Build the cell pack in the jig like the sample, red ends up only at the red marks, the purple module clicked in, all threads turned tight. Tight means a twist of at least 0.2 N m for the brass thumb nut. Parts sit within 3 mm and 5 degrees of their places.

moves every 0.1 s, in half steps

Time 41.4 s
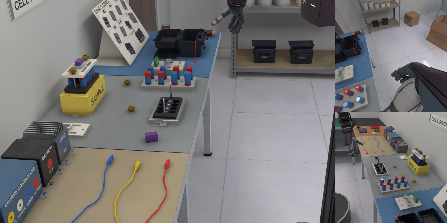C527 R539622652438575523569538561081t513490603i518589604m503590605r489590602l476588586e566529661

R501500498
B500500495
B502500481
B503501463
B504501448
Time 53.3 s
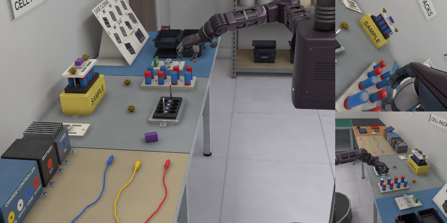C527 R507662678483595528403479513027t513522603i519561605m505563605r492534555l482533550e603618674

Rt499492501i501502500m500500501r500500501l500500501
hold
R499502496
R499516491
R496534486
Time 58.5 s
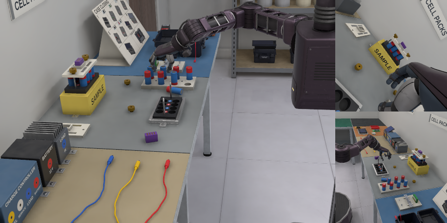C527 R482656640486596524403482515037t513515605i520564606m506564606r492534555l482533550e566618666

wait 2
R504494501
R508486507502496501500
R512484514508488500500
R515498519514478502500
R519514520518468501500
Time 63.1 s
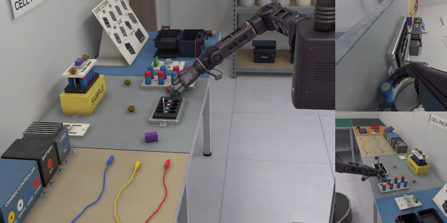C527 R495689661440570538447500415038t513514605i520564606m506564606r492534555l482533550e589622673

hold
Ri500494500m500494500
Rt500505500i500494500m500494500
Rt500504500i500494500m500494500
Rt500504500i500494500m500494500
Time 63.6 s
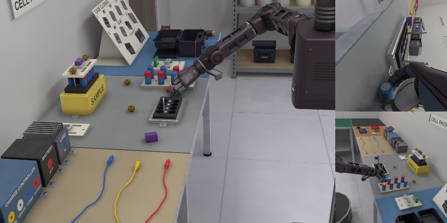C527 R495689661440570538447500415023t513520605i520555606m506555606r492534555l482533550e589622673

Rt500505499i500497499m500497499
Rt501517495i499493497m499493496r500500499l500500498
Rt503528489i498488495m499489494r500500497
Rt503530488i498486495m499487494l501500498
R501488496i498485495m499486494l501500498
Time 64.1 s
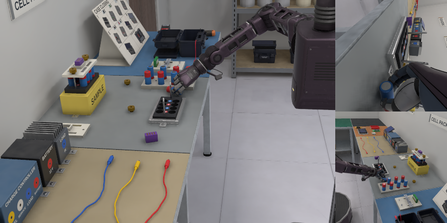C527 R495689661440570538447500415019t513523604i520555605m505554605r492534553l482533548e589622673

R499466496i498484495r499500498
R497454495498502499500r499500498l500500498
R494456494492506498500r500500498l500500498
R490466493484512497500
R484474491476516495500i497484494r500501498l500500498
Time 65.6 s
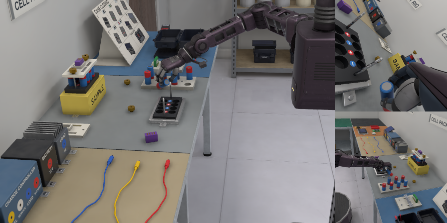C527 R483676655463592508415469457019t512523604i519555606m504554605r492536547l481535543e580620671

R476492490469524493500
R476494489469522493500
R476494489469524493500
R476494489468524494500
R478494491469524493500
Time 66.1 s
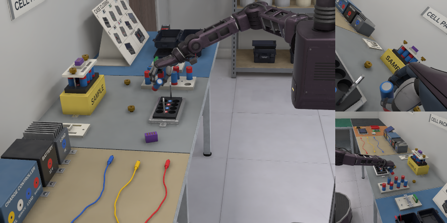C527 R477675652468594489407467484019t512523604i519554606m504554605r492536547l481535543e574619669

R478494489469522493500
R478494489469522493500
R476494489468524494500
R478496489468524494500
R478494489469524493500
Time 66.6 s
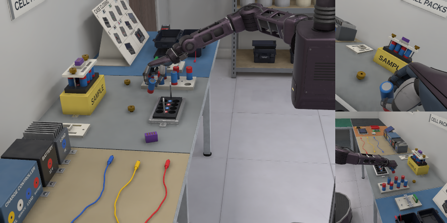C527 R471674650470591470405472511019t512523604i519554606m504554605r492536547l481535543e569620667

R478494489469524493500
R478494489469524493500e480496490
R478496489468524494500e478496489
R478496489469524493500e476500489
R478496489469522493500e481498488
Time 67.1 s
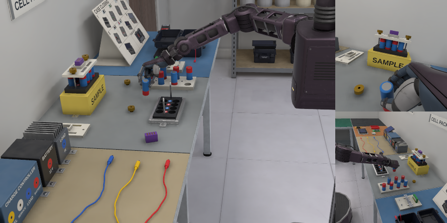C527 R465674647468582453408485536019t512523604i519554606m504554605r492536547l481535543e564619664

R478496489469522493500
R478500489468522494500
R480508490471522493500
R484512491478518495500
R488520492
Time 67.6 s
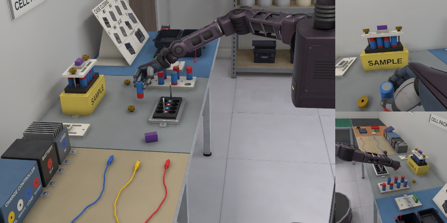C527 R460675645463571440415500553019t512523604i519554606m504554605r492536547l481535543e559620661

R494520494
R499512496500500500500t502528489i498483494
hold
hold
hold
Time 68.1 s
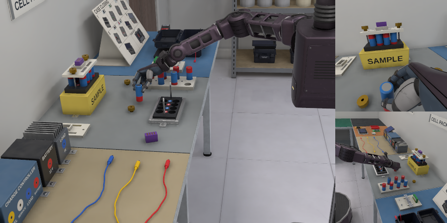C527 R459677644463571440415500553019t511523604i519554605m504554605r492536547l481535543e558623660

hold
hold
R502496499
hold
R502496499
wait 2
R503506497502500499500
R503514497503500497500
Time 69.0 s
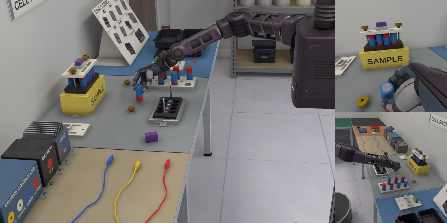C527 R459677645463571440415500553019t511523604i520554605m504554605r492536547l481535543e558623660

R501516496
R501516496
hold
R503502497
hold
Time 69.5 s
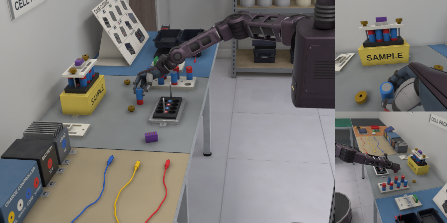C527 R459681644464572441415501553019t511523604i520554605m504554605r492536547l481535543e557624659

hold
Rt504529488
Rt502515496i499491498m501493498
Rt499500500i500499500m500499500
Rt500498500i500502500m500502500
Rt500496500i500504500m499504500
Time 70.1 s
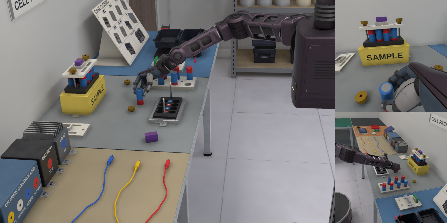C527 R459681644464572441415501553022t511520605i520555606m504555606r492536547l481535543e557624659

Rt501491499i500511499m500511499r500500501l500500501
Ri500511499m500511499r500497503l501498503
Rt501494500i500507500m501507500r500499504l500499503
Rt501499500i500502500r500498506l501498505
R502488501
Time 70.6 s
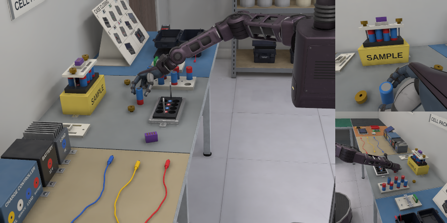C527 R459681644464572441415501553041t512512604i520566605m505566605r492535551l482534546e557624659

R505468504r500499504l501499503
R507442504
R504424499r500500502l500500501
R500424494l500500501
R499438491
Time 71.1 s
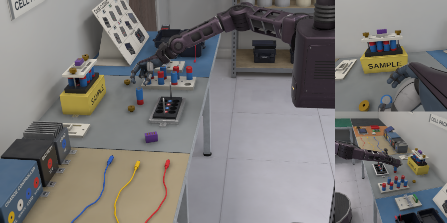C527 R460668645464572441415501553040t512513604i520565605m505566605r492534555l482533549e559616661

R499462491
R500482494e497482497
Re499488498
hold
hold
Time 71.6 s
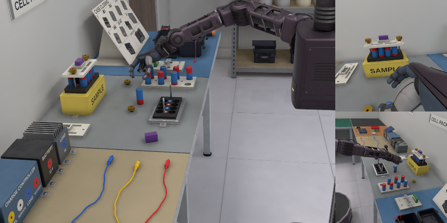C527 R459664644464572441415501553040t512513604i520565605m505566605r492534556l482533550e559612661

R502482499
R501468496502500499500
R502472494515498500500
R500490492527494500500e496472493
R500506492536492498500e490482491
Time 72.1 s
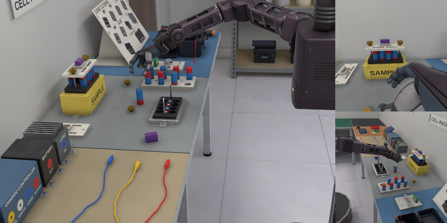C527 R460660644465577447414497551040t512513604i520565605m505566605r492534556l482533550e559607661

R500514492540492498500e490494493
R500518494540492498500e490500493
R500518494540492500500
R500520492540492498500
R500518492540492498500
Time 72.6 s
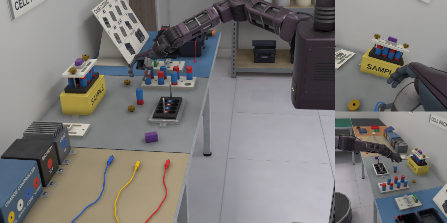C527 R459665644469591473411482542040t512513604i520565605m505566605r492534556l482533550e556607659

R500520492541490496500
R500520494539490495500
R499520491540490493500
R500520494540490493500e481508486
R500520492540490491500e480508483
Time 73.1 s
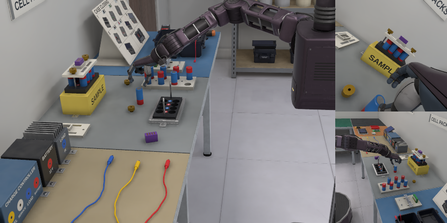C527 R459670643475597503407475527040t512513604i520565605m505566605r492534556l482533550e552608655

R500520494538492491500e482510484
R500520492536492492500e480512483
R500522494531492493500e483518487
R502530494521494494500e488522490
R501532498
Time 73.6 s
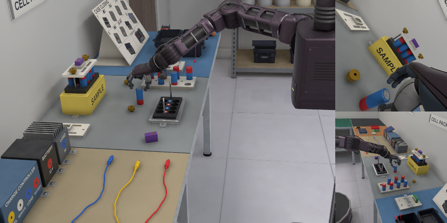C527 R459676643480594527404476514040t512513604i520565605m505566605r492534556l482533550e547612652

R502524499502500501500
hold
hold
hold
hold
R501498498t500505501i500495500m501495500
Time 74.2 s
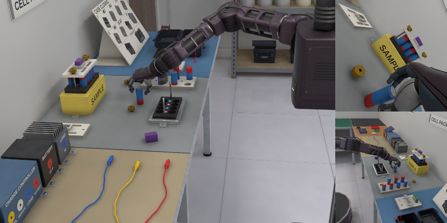C527 R459679643480594528404475513040t512513604i520565605m505566605r492534556l482533550e547614651

hold
Ri500495500m500495500
Rt500505500i500495500m500495500
Rt500505500i500495500m500495500
Rt500505500i500495500m500495500
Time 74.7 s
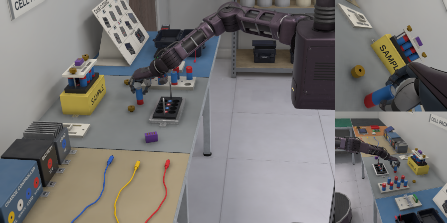C527 R459679643480594528404475513024t512520605i520557605m505557605r492534556l482533550e547614651

Rt500506500i500495500m500495500
Rt500501500i500497500m500494500
Rt501506498i500498499m500498499
Rt501513496i499495498m500496497r500500498l500501498
Rt502521493i499493497m499494496l501500498
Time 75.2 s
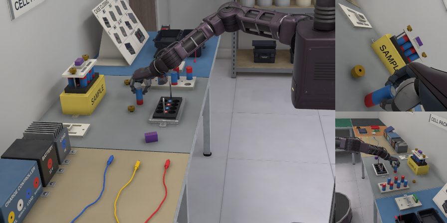C527 R459679643480594528404475513021t513522604i520555605m506555605r492534555l482533549e547614651

Ri499492498m499492497r500500497
R501486498l501500498
R501466498t501517495i499491498r500500498
R503444497m500491497r500500498l500500498
R510432495r500500498l500500498
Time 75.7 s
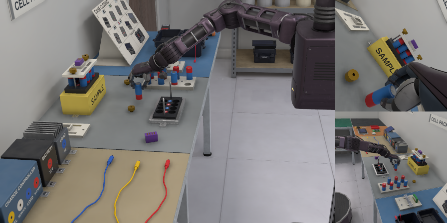C527 R459672643480594528404475513020t512523604i520555605m505555605r492534551l483533546e548611652

R526434489499500498500
R552444480497500495500i498491497m500492497r500500498l500500498e536462526
R575460473497500495500e545464530
R592476467497500495500
R587498468495500494500r499501498l500501499
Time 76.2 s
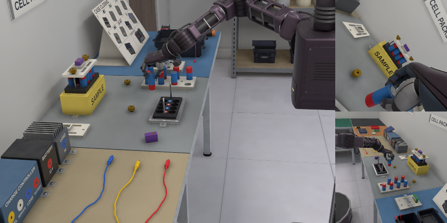C527 R472662639482595526403478514020t512523604i520555605m505555605r492534549l482533544e557603658

R569524473
R543544482
R522548490
R507536496
hold
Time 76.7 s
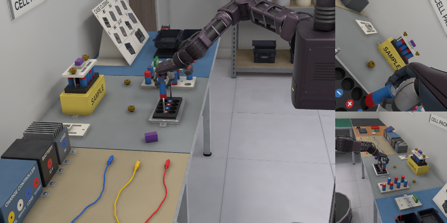C527 R482670635484595525403480514020t512523604i520555605m505555605r491534548l482534543e560607661

hold
hold
R504504499498500501500
R506510502
R504516499
R502520499499500502500e498504499
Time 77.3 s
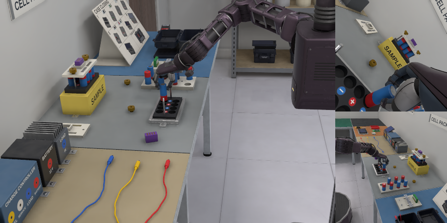C527 R483673635483596524403480514020t512523604i520555605m505555605r491534548l482534543e561609662

R501522496e493504496
R501520498e496510499
R501512498
hold
R502500499
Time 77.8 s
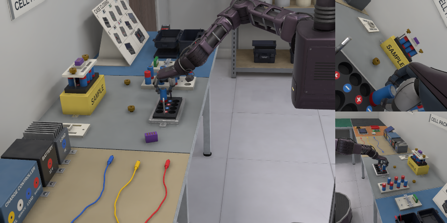C527 R482677635483596524403479514020t512523604i520555605m505555605r491534548l482534543e560610661

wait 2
Rt501509498i499496499m500496499
Rt500499500i500499500m500499500
Rt500498500i500502500m500502500
Rt500496500i500504500m500504500
Rt500494500i500507500m500508500r500500502l500500501
Ri500507500r500500503l500498502
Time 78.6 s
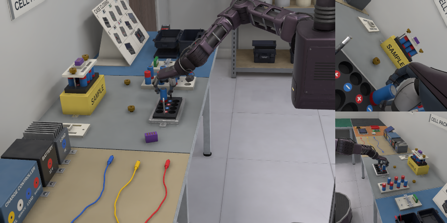C527 R483677635483596524403479514028t512518604i520559605m505559605r491534548l482534543e560610661

Rt500497500i500504500l500499504
Rm500501500r500499505
R501486498
R501462498r500500504l501500501
R502436501r500500502l501500501
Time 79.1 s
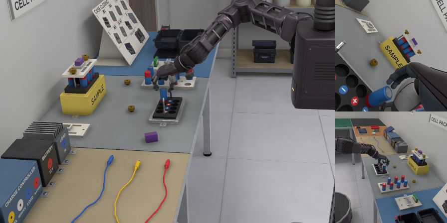C527 R483673635483596524403479515035t512515604i520563605m505563605r491534555l482533548e560609662

R504416501l500500501e521458506
R510414516502500499500l500500501e534456512
R520422537l500500502e552466522
R533452564e568488531
R543488584e582522540
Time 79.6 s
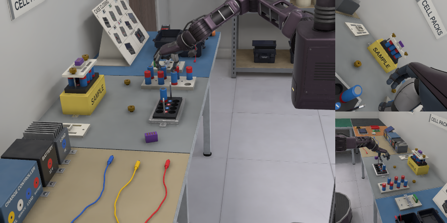C527 R487656644483595524403479514035t512515604i520563605m505563605r492533555l482533550e570601666

R549516594502500501500e588542540
R549530599e586544533
R548532596
R547534598502502501500
R550534597
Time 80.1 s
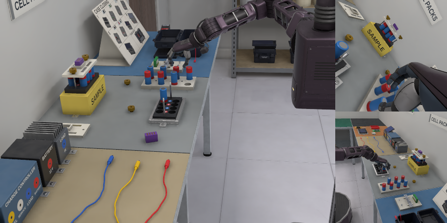C527 R499664669483595525403479514035t512515604i520563605m505563605r492533555l482533550e590611673

R549534599504502501500
R545538591
R542546582
R530550559
R516548530
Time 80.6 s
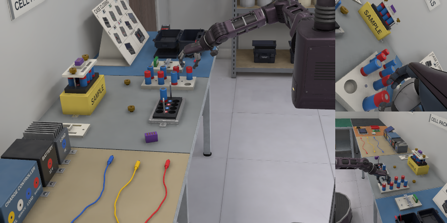C527 R508674688482595527404478515035t512515604i520563605m505563605r492533555l482533550e602616674

R504536507
R501520498
hold
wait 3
R499498498
R497498497
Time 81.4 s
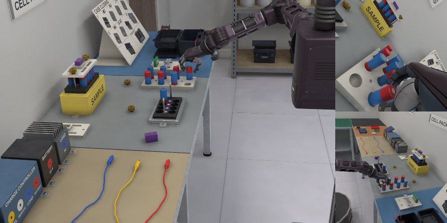C527 R508678689482595527404478515035t512515604i520563605m505563605r492533555l482533550e601617674

hold
hold
R500500500
hold
R501500498
Rt501505500i500495500m500495500
